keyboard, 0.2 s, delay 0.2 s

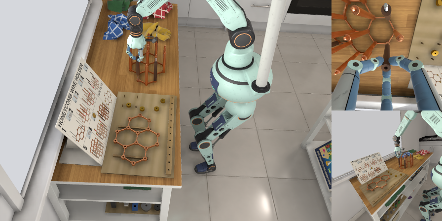R -92 1020 1265, 2 100 4, -49 5 -87, 12, tips 0 -15 145, 12 6 145, -12 6 145. Base. Camera 1189, 4 75 66, 100 -6 0

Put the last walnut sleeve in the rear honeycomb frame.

> f11 x12
